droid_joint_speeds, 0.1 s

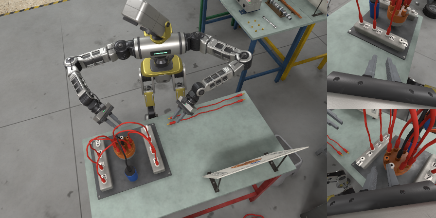R joints 72 81 -71 107 -65 52 -47, 470 -279 184, 43 61 -67, 87 -48 12, 24. L joints 95 49 -105 119 -109 32 18, 454 42 147, 39 -64 -66, -88 -48 -4, 24. Torso joints 374. Base. Camera 1141 -18 1275, -56 0 -83, 9 99 -7

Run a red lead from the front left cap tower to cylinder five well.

[0.21, -0.40, -0.03, 0.31, -0.79, 0.54, 0.64, 0.78, 0.33, 0.47, -0.06, 0.17, 0.84, 0.73, -0.87, 0.78, 0.001, 0.000, 0.000, 0.00]
